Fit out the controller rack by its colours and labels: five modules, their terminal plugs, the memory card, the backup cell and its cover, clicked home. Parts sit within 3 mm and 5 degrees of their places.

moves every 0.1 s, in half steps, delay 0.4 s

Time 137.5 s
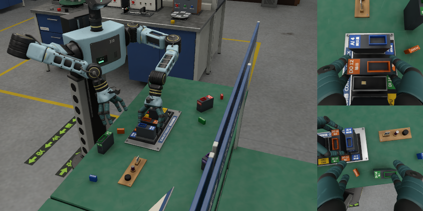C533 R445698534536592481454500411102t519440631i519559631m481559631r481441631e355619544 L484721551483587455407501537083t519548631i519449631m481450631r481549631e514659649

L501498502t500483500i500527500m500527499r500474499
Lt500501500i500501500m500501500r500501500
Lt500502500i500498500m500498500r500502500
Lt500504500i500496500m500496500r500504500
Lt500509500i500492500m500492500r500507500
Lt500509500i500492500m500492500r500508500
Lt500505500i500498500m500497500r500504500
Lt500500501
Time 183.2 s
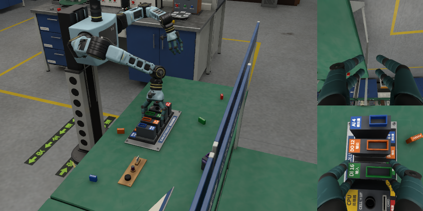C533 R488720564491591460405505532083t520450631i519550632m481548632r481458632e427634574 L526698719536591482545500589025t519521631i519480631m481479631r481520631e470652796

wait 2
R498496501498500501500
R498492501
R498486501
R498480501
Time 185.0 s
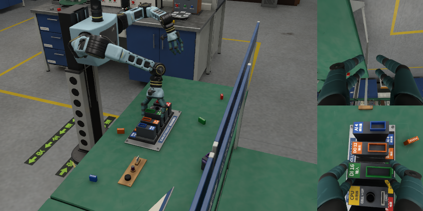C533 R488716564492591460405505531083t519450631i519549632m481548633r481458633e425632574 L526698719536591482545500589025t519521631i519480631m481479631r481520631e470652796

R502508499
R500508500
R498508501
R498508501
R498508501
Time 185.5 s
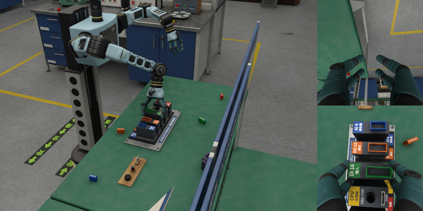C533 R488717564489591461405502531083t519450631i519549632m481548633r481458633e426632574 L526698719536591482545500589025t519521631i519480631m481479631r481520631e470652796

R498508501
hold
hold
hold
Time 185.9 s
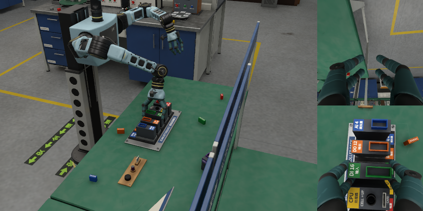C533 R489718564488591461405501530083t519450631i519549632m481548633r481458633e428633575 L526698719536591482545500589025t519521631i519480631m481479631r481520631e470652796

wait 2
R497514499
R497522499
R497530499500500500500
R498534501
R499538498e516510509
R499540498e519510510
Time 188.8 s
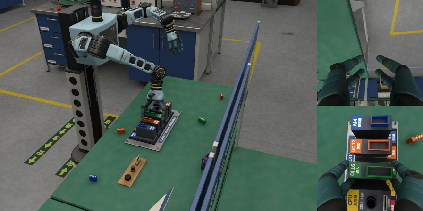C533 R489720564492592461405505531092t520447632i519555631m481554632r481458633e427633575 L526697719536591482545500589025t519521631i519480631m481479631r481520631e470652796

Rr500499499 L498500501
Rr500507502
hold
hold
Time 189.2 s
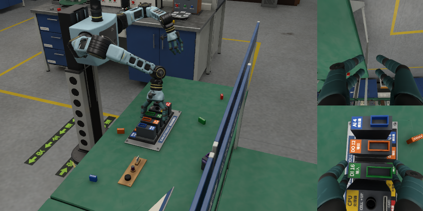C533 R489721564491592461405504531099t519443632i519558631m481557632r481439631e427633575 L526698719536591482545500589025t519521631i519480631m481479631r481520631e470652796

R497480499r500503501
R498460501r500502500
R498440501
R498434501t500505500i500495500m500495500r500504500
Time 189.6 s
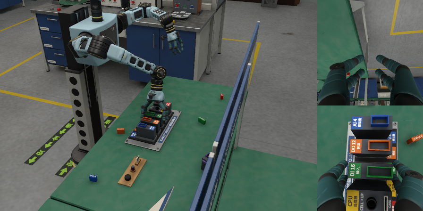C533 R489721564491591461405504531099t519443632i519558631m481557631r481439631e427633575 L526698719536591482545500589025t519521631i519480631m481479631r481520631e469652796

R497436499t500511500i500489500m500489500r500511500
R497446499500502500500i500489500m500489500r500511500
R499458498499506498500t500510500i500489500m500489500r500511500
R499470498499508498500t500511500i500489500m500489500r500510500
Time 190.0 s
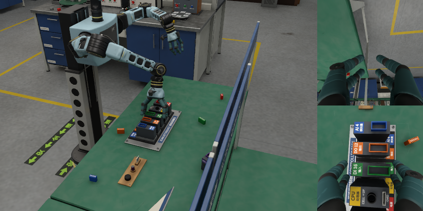C533 R489715564491592461405504531099t519443632i519558631m481557631r481442631e426630575 L526698719536591482545500589025t519521631i519480631m481479631r481520631e470652796

R497482499499506498500t500511500i500489500m500489500r500511500
Rt500511500i500489500m500489500r500511500
Rt500511500i500489500m500489500r500511500
Rt500512500i500488500m500488500r500511500
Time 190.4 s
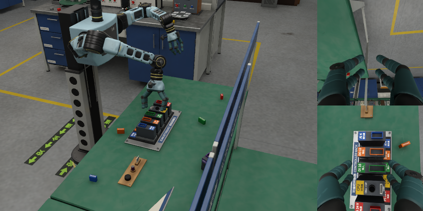C533 R489705563491592461406505533077t519454632i519547632m481547631r481453632e423626575 L526698719536591482545500589025t519521631i519480631m481479631r481520631e470652796

Rt500512499i500488499m500488499r500512499
Rt500506499i500494499m500494499r500511499
Rt500504500i500494500m500494500r500506500
Rt500501500i500498500m500499500r500502500
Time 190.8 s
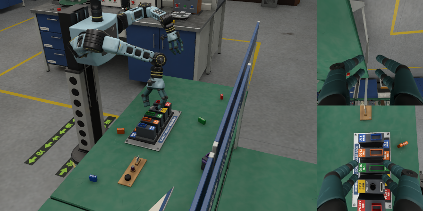C533 R489703563491592461406506535051t519467632i519535632m481534632r481464632e423626575 L526698719536591482545500589025t519521631i519480631m481479631r481520631e470652796

Rt500508498i500488497m500488497r500511497
Rt500506499i500492498m500492498r500509498 B501499504
Rt500514495i500479492m500479492r500522492 B505494515
Rt500496501i500504501m500504501r500496501 B511489532
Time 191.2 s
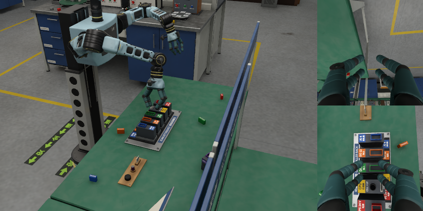C533 R489703563491591461406505535031t519477631i519525631m481524631r481476631e423626575 L526698719536591482545500589025t519521631i519480631m481479631r481520631e470652796

B516484547
Ri500511504m500511504r500488504 B520480558
B522478565
B523478567
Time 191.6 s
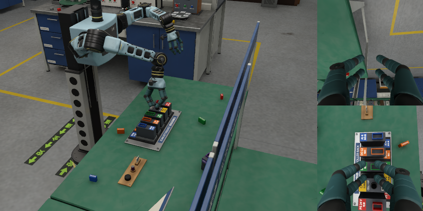C533 R491703564492591460406506533012t519485629i519514629m481514629r481487629e425626574 L526698721537591482543500590025t519521631i519480631m481479631r481520631e468652796

B522479563
B519482556
R498498501 B515486544
B510490529
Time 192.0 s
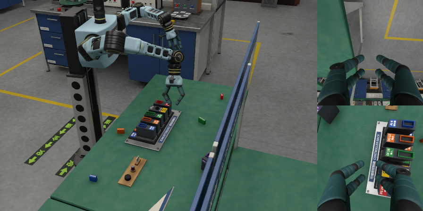C533 R517703572498592460402505517024t519479631i519520631m481520631r481480631e450626571 L524698731539591489527500596025t519521631i519480631m481479631r481520631e454652796

B504495513
hold
hold
hold
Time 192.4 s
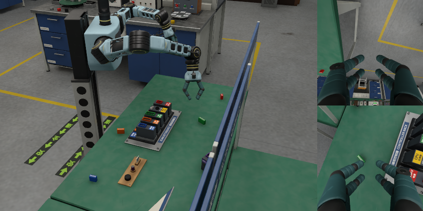C533 R541704584505592460400505500025t519479631i519520631m481520631r481479631e474626572 L521698742540591496510500599025t519521631i519480631m481479631r481520631e440652795

hold
hold
hold
hold
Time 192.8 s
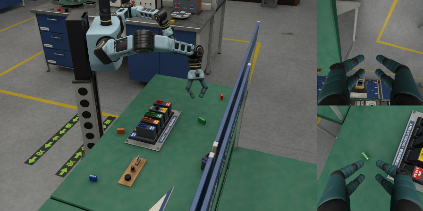C533 R543703586506591460400506497025t519479631i519520631m481520631r481479631e477625572 L519697744541591497508500600025t519521631i519480631m481479631r481520631e438652794

hold
R499502496502510493500
R502504493502524487500
R505508490503540480500
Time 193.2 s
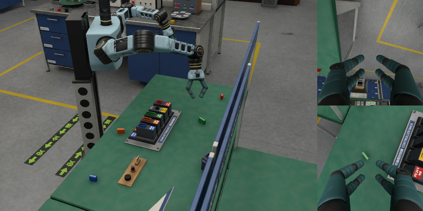C533 R543703586506591460400505497025t519479631i519520631m481520631r481479631e478626572 L520698744540591497508500600025t519521631i519480631m481479631r481520631e438652794

R506510487505552473500
R507514485507562466500
R506514483508568463500
R506516483510570462500
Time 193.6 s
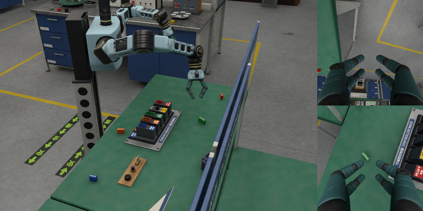C533 R544704585507591460400509503025t519479631i519520631m481520631r481479631e477626572 L520698744541591497508500600025t519521631i519480631m481479631r481520631e438652794

R506514483512570462500
R508516482512570462500
R508514482513570461500
R508514482513570461500
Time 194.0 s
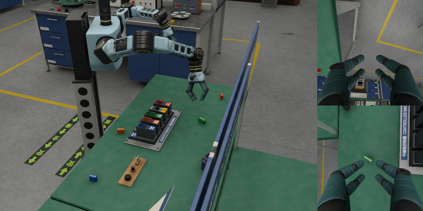C533 R545706583510591460411526537025t519479631i519520631m481520631r481479631e477626571 L520698744541591497508500600025t519521631i519480631m481479631r481520631e438652794

R506514483516570462500
R506514481516570462500
R508516482517570464500
R508516482517572464500
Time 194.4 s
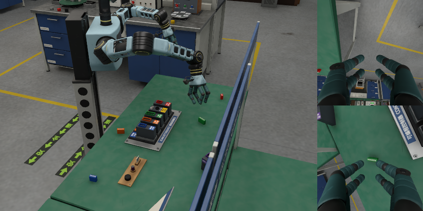C533 R547709580514591461442539571025t519479631i519520631m481520631r481479631e477627569 L520698744541591497508500600025t519521631i519480631m481479631r481520631e438652794

R508514482519572463500
R508514482520570463500
R506514483521570465500
R506514483522566466500
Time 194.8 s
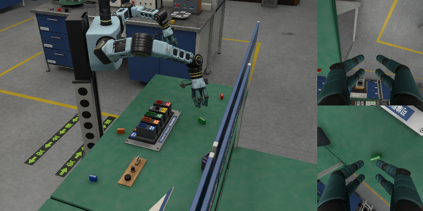C533 R549711577519591463486540590025t519479631i519520631m481520631r481479631e476628568 L520698744541591497508500600025t519521631i519480631m481479631r481520631e438652794

R506514483521564469500
R507512485519558472500
R506512487516552475500
R505516490514540480500
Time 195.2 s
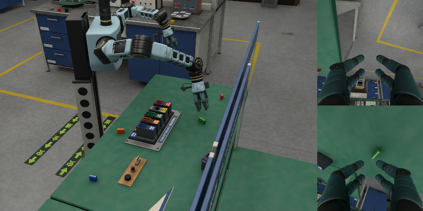C533 R551714574523591464533527590025t519479631i519520631m481520631r481479631e475630566 L520698744541591497508500600025t519521631i519480631m481479631r481520631e438652794

R502520493512530485500
R500524494507520491500
R499524496504510494500
R497518499
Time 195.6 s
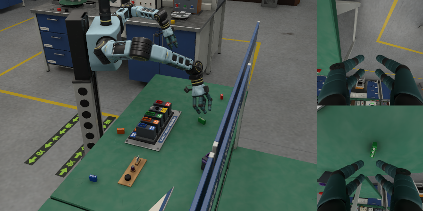C533 R552717571526590466566509574025t519479631i519520631m481520631r481479631e475631565 L520698744541591497508500600025t519521631i519480631m481479631r481520631e438652794

hold
R498502501
hold
hold
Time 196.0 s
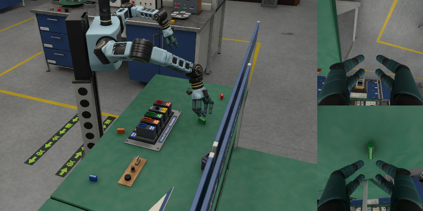C533 R553721570527590467577501564025t519479631i519520631m481520631r481479631e475633564 L520698744541591497508500600025t519521631i519480631m481479631r481520631e438652794

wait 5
R496498501
hold
hold
hold
R500510500500502500500
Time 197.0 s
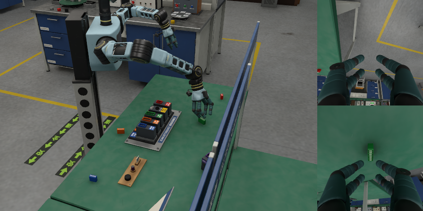C533 R553722570527590467577500564025t519479631i519520631m481520631r481479631e475634564 L520698744541591497508500600025t519521631i519480631m481479631r481520631e438652794

R500520500
R498528501
R498528501
R498526501499500498500
R497522499
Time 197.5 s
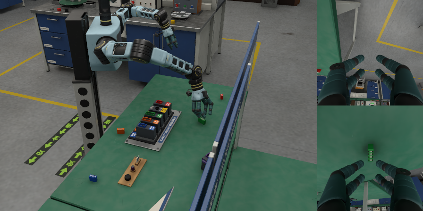C533 R553722570527590467577500564025t519479631i519520631m481520631r481479631e476634564 L520698744541591497508500600025t519521631i519480631m481479631r481520631e438652794

R497516499
R497512499
R497508499
hold
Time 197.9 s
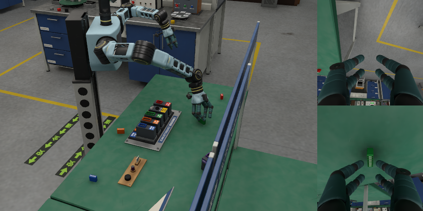C533 R553727571527590467578500563025t519479631i519520631m481520631r481479631e477636566 L520698744541591497508500600025t519521631i519480631m481479631r481520631e438652794

hold
Rt500504500i500495500m500496500r500505500
hold
Rt500504500m500495500
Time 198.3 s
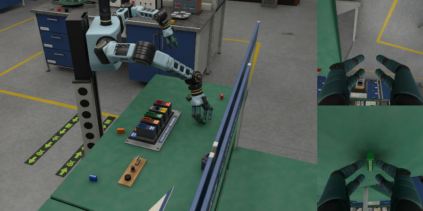C533 R553730571528590466578500563025t519479631i519520631m481520631r481479631e478637566 L520698744541591497508500600025t519521631i519480631m481479631r481520631e438652794

Rt500504500i500495500m500496500r500505500
Rt500504500i500495500m500496500r500505500
Rt500504500m500496500r500505500
Rt500505500i500495500m500496500r500505500
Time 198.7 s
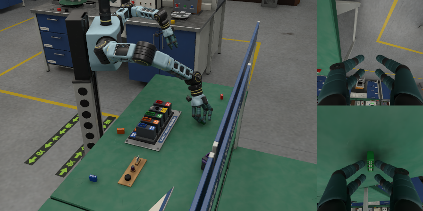C533 R553730570528590466578500563018t519482631i519517631m481518631r481483631e478637566 L520698744541591497508500600025t519521631i519480631m481479631r481520631e438652794

Rt500499500i500501500m500496500r500505500
Rm500496500r500505500
Ri500500499m500496500r500505500
Rm500496500r500505500
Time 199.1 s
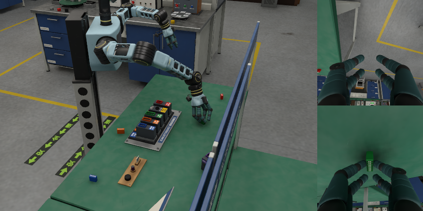C533 R553730570528590466578500563011t519486631i519513631m481513631r481488631e478637566 L520698744541591497508500600025t519521631i519480631m481479631r481520631e438652794

Rt500508497i500488495m500491495r500509495
Rt500522489i500469482m500472482r500527481
Rt500532480i500456465m500460464r500540463
Rt500533478i500455460m500458460r500541459
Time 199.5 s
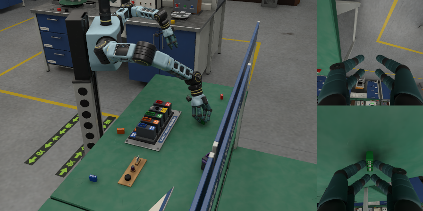C533 R553730570528590466578500563013t519485631i519514631m481509631r481493631e478637566 L520698744541591497508500600025t519521631i519480631m481479631r481520631e438652794

Rm500459461r500540460
R498498501t500531480
R498496501
R498492501
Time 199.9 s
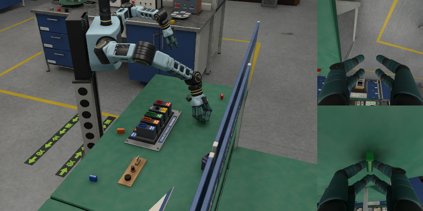C533 R553730570528590466578500563007t519488629i519511630m481506629r481497629e478637566 L520698744541591497508500600025t519521631i519480631m481479631r481520631e438652794

R498486501
R497484499
R497486499
R497490499
hold
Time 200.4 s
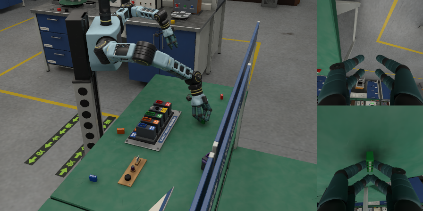C533 R553729571528590466578500563007t519488629i519511630m481506629r481497629e478637566 L520698744541591497508500600025t519521631i519480631m481479631r481520631e438652794

hold
hold
hold
hold
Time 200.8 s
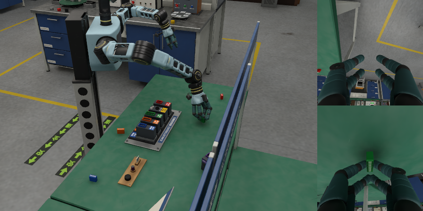C533 R553727571528590466578500563007t519488629i519511630m481506629r481497629e477636566 L520698744541591497508500600025t519521631i519480631m481479631r481520631e438652794

R493480509500494500500
R486462520500488500500
R478440534500480500500
R474428539502476499500e463472475
R473424542500474500500
R474428539500476500500
R477438536500478500500
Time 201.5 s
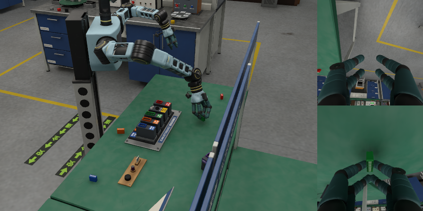C533 R552725572529590467576500565007t519488629i519511630m481506629r481497629e476634565 L520698744540591497508500600025t519521631i519480631m481479631r481520631e438652794

R481448530500482500500
R485458523500486500500
R488468515500490500500
R491482510
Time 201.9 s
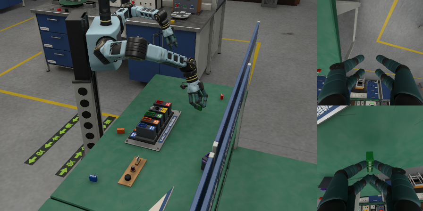C533 R548712579533590472565499576007t519488629i519511630m481506629r481497629e469629561 L520698744541591497508500600025t519521631i519480631m481479631r481520631e438652794

R495492504
hold
hold
B500500499
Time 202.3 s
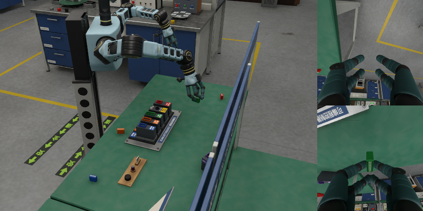C533 R545704584536590475558499582007t519488629i519511630m481506629r481497629e465626559 L520698744541591497508500600025t519521631i519480631m481479631r481520631e438652794

B498498491
B496494476
B493490460
B491488448
